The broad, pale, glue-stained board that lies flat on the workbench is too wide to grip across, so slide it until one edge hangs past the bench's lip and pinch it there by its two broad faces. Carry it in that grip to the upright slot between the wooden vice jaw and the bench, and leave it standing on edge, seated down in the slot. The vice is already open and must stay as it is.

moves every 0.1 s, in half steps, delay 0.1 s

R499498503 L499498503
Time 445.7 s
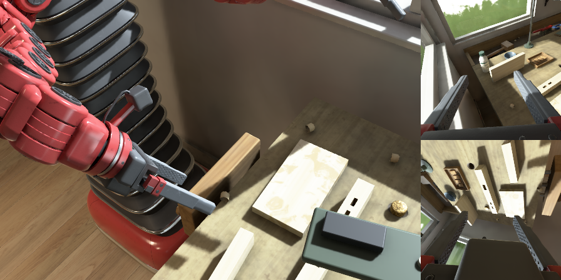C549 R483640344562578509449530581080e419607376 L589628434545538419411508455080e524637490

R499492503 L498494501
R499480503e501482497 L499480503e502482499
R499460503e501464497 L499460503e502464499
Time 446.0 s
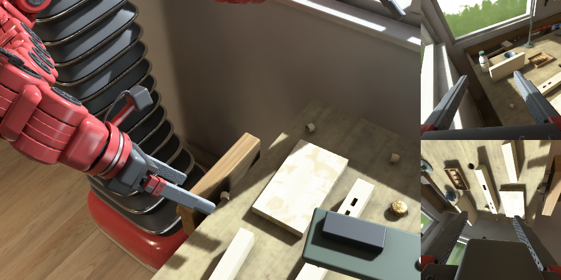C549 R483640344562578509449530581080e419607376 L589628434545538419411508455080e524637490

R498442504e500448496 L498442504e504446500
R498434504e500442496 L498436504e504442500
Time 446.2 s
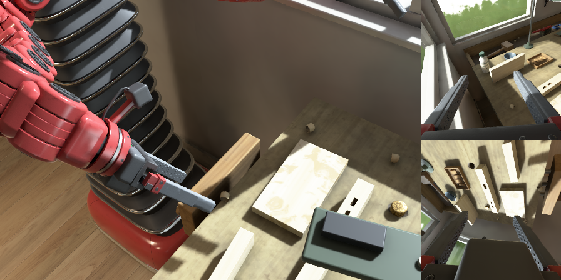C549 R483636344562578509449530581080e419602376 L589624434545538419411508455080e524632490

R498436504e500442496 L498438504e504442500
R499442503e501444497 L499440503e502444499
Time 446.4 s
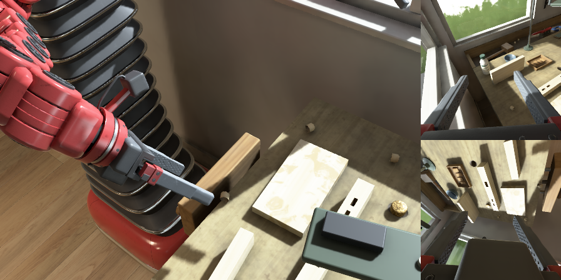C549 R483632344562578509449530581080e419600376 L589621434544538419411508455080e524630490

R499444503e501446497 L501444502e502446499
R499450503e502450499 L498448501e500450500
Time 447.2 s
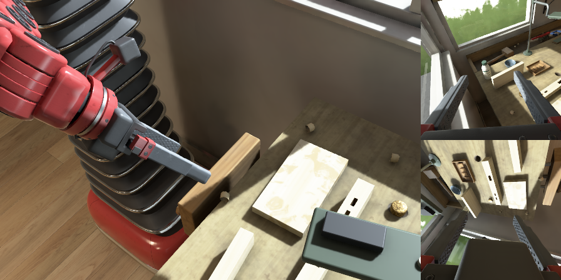C549 R483621344562578509449530581080e419588376 L589609434544538419411508455080e524618490

hold
R502502499496500498495
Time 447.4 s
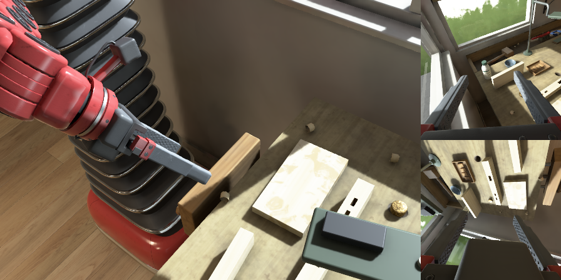C549 R483621344562578509449530581080e419588376 L589609434544538419411508455080e524618490

R506510494492500495478
R514528484485500490500
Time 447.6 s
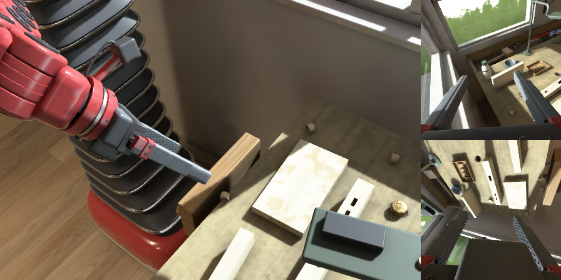C549 R483621344562578509449531580069e419589377 L589609434544538419411508455080e524618490

R521546478477500486477
R530566480469498484500
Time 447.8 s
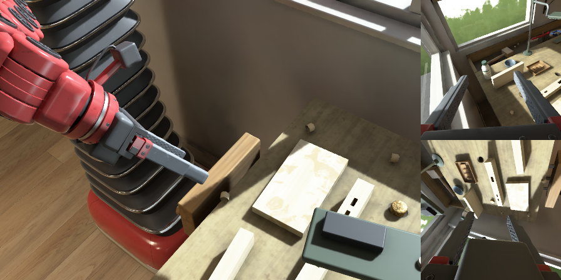C549 R484622342563577506450534579058e420590378 L589609434544538419411508455080e524618490

R529578487465494484488
R524574502465484493500e572576550
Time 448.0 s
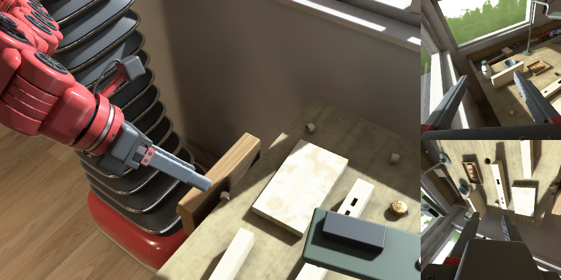C549 R487629340568573499452546575033e429600385 L589609434545538419411508455080e524618490

R515560510466474502494
R510546513468468510500
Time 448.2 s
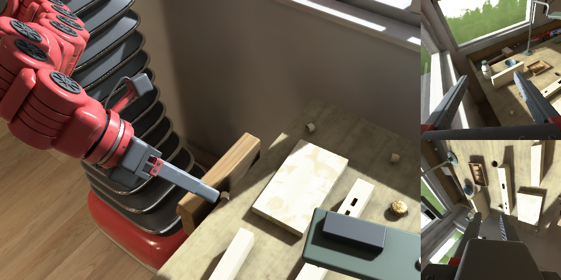C549 R489634339570571496451552570032e432604387 L589609434544538419411508455080e524618490

R508540514468464513495
R510538517469464514500
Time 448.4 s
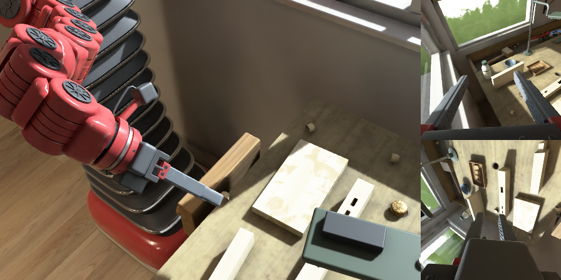C549 R490639341569573496442558558022e436608389 L589609434544538419411508455080e524618490

R511540522469462514493
R511542526469462514500
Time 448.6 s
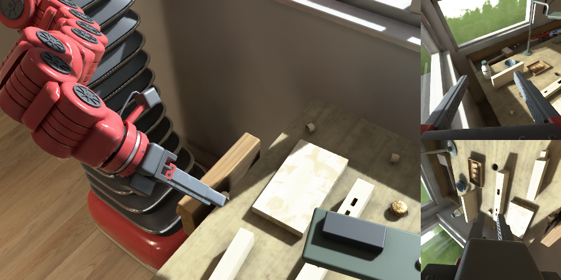C549 R490642341567574496436560549021e437609389 L589609434544538419411508455080e524618490

R511544530469462514495
R511546530469464514500
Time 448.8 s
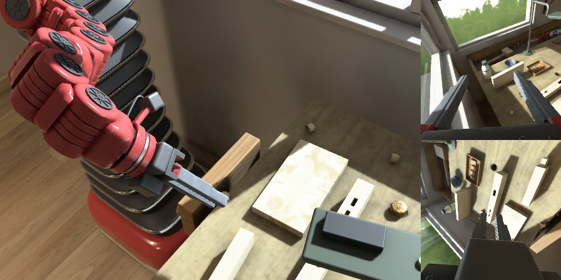C549 R492645343564577497429561536014e440610391 L589609434545538419411508455080e524618490

R511546533471464513500
R510546532471462513500
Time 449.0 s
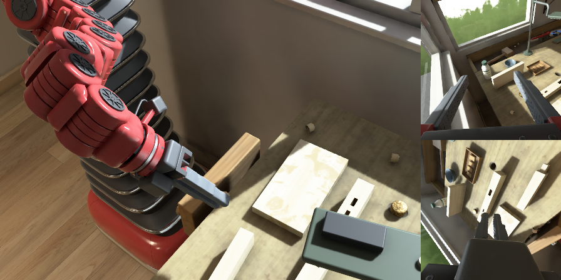C549 R493649346562579496424561523008e443612394 L589609434545538419411508455080e524618490

R511546533471462513492
R513550537469462514500e539530544
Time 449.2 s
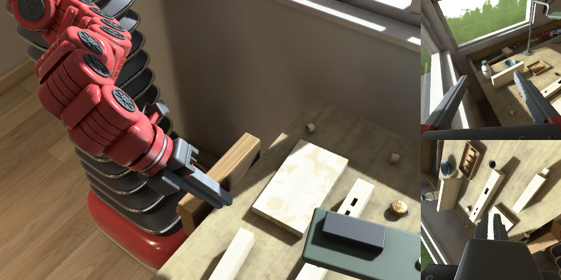C549 R494653348559580496420559510008e446614397 L589609434544538419411508455080e524618490

R516554542468462513500e539534553
R516560546468464513500e540536562
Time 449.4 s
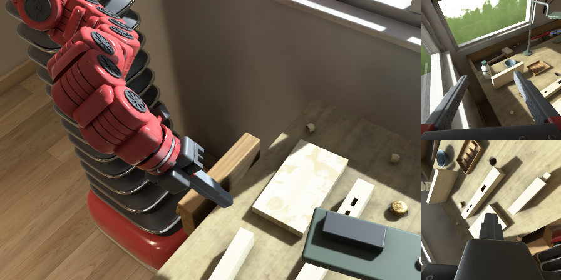C549 R495657351557582495418556495000e449616400 L589609434544538419411508455080e524618490

R518566552471464513500e538534570
R518568557471462513500e535536573
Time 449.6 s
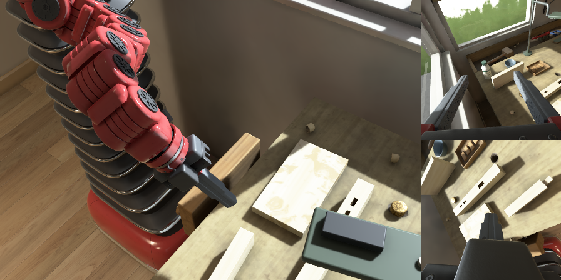C549 R497664355554584493417551478000e454621408 L589609434544538419411508455080e524618490

R518568557469462514500
R515564552469462514500
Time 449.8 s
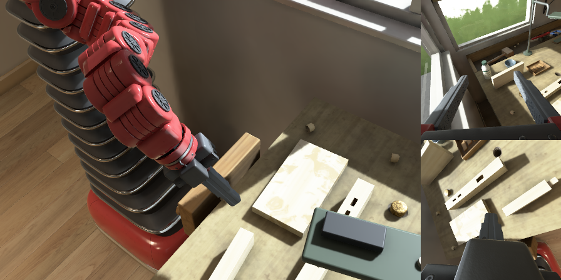C549 R498668358552585492418547469000e456622411 L589609434544538419411508455080e524618490

R514560546469464514500
R511558540471464513500
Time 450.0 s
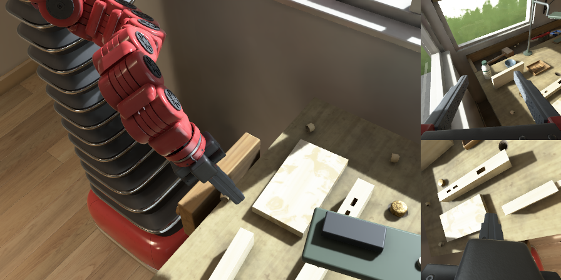C549 R500675364549586490421539453000e458627419 L589609434544538419411508455080e524618490

R510558536470464511500
R509562530468462510500
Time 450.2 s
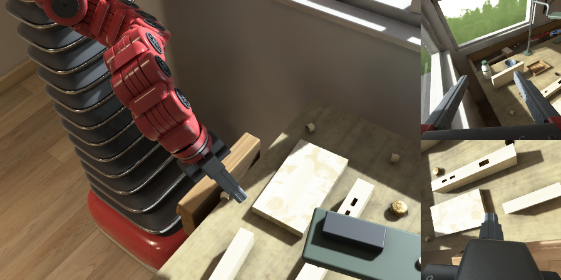C549 R501679366547587488424534444000e459629422 L589609434544538419411508455080e524618490

R509566527467462508500
R508564521471466506500
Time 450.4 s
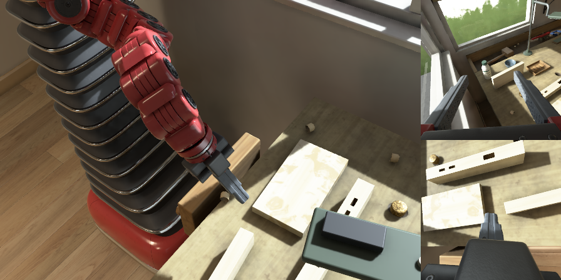C549 R502685369546587485432524431000e458636428 L589609434544538419411508455080e524618490

R502554515474470504500
R501536506480478503500
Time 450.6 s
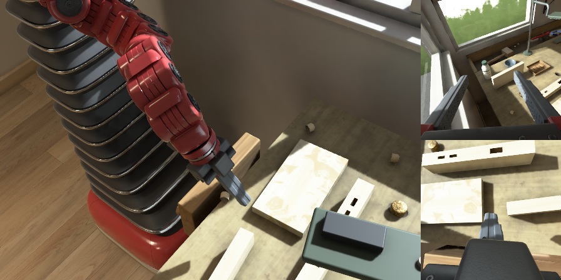C549 R502690371546587483437518425000e457638430 L589609434544538419411508455080e524618490

R499524503487486501500
R499512503494492501500
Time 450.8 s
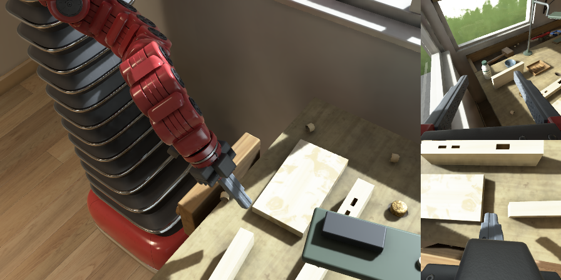C549 R503694371547586480444512418000e455642432 L589609434544538419411508455080e524618490

R498504501
hold
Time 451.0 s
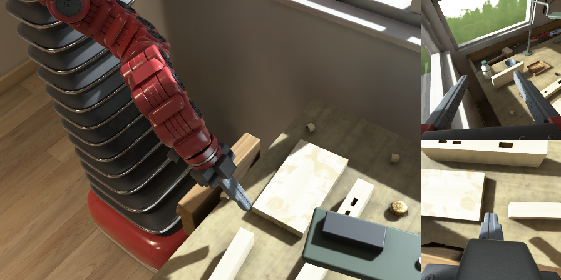C549 R503695371547586480445511417000e455642432 L589609434544538419411508455080e524618490

hold
hold
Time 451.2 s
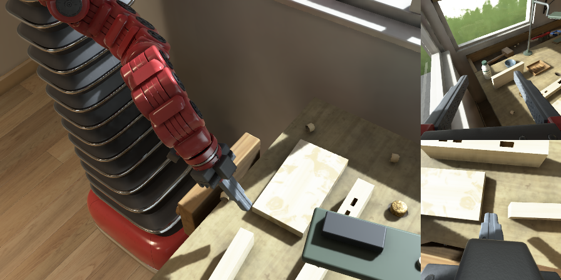C549 R503695371547586480445510417000e455642432 L589609434544538419411508455080e524618490

hold
R497496502
hold
R497496502
hold
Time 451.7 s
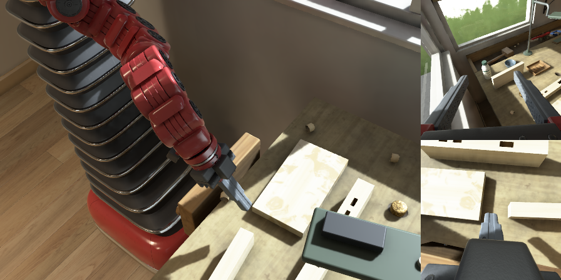C549 R503695371547586480445510417000e455642432 L589609434544538419411508455080e524618490

hold
R503506501
R508516498
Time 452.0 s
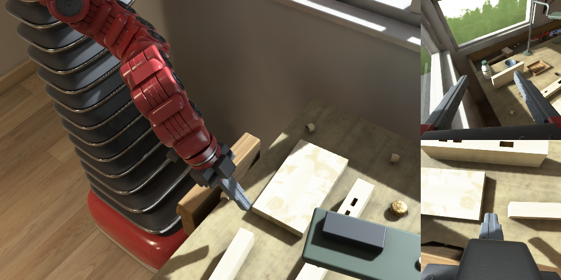C549 R503695371547586480445510417000e455642432 L589609434544538419411508455080e524618490

R517532494
R524544490
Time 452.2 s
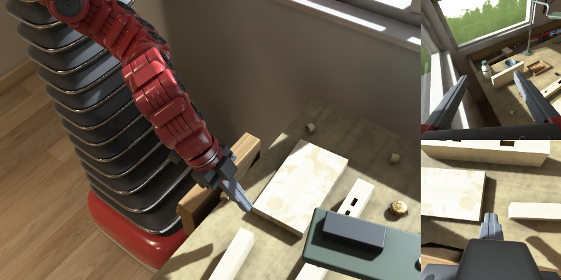C549 R504697371547586480445510417000e455642432 L589609434544538419411508455080e524618490

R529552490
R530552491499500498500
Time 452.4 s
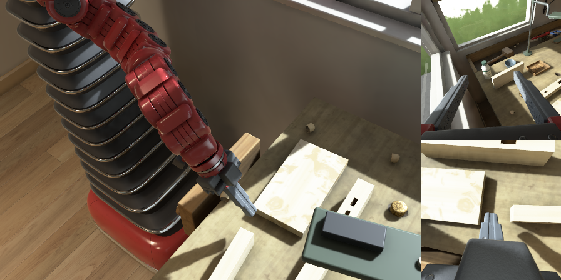C549 R506701370547586480445510417000e455643431 L589609434544538419411508455080e524618490

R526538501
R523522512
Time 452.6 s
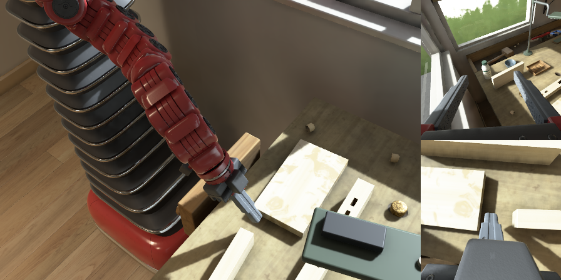C549 R509706370547586480446511417000e455646428 L589609434544538419411508455080e524618490

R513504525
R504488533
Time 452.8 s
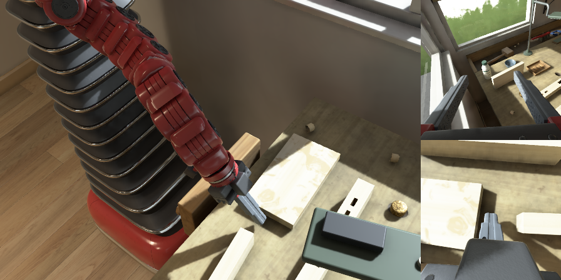C549 R510707371547586480445511417000e455646429 L589609434544538419411508455080e524618490

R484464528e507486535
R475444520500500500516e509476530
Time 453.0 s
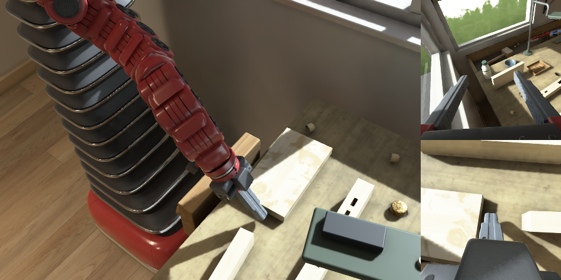C549 R510706374547586480446510417000e456646433 L589609434544538419411508455080e524618490

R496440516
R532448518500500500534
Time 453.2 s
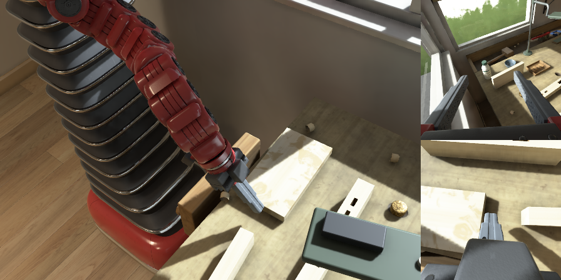C549 R509702375547586480446510417000e457644434 L589609434544538419411508455080e524618490

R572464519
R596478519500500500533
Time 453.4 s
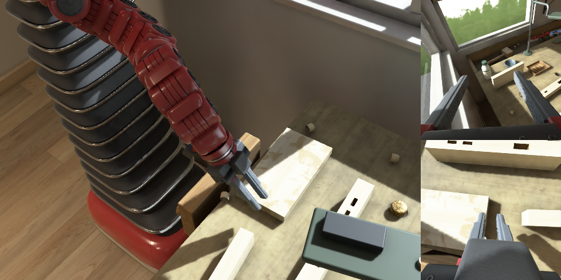C549 R512697376547586480445510417026e458642436 L589609434544538419411508455080e524618490

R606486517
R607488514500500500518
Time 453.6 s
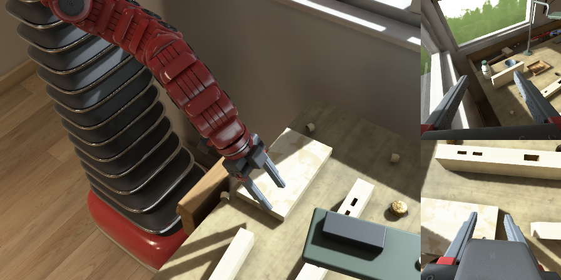C549 R520696378547586480445510417052e462640435 L589609434544538419411508455080e524618490

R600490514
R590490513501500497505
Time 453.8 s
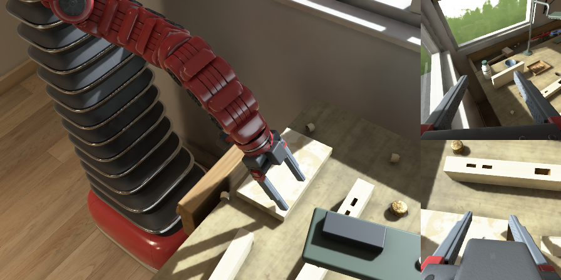C549 R531696379547586480445510417065e468637432 L589609434545538419411508455080e524618490

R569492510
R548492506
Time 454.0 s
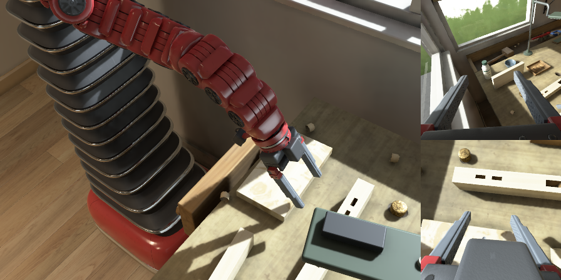C549 R537695380547586480445510417070e469636431 L589609434545538419411508455080e524618490

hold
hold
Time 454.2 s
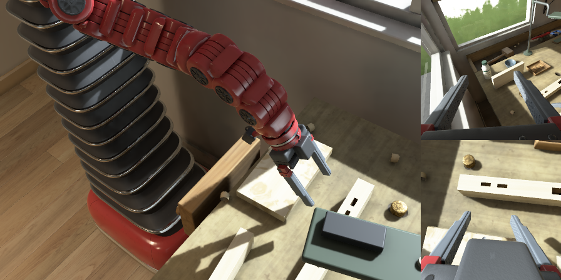C549 R541695380547586480445511417070e471634429 L589609434544538419411508455080e524618490

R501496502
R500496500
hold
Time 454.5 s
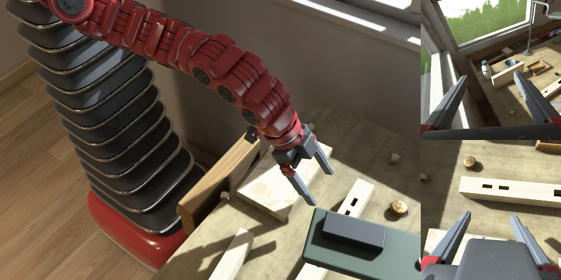C549 R541695381548586480445511417070e471634428 L589609434544538419411508455080e524618490

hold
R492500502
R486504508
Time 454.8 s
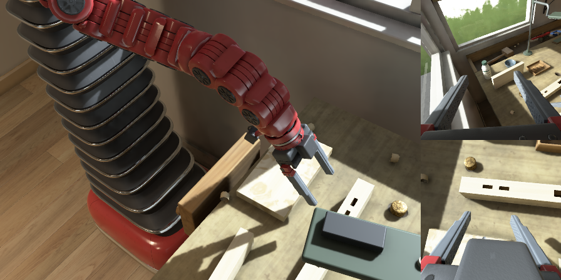C549 R541695380548586480445511417070e471634428 L589609434544538419411508455080e524618490

R474512516499498503500
R467520522
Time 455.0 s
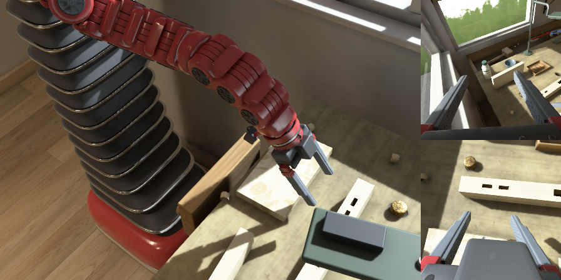C549 R541695381548586480445511417070e471635429 L589609434544538419411508455080e524618490

R463524525
R468522520
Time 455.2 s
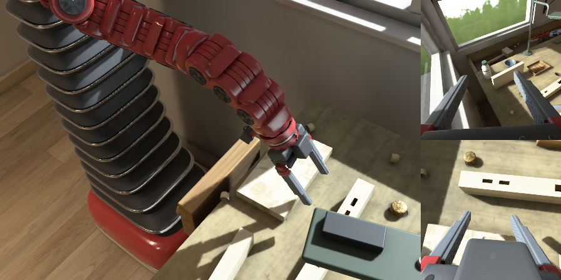C549 R538697382547586480446510416070e470636431 L589609434544538419411508455080e524618490

R485524509
R502534503
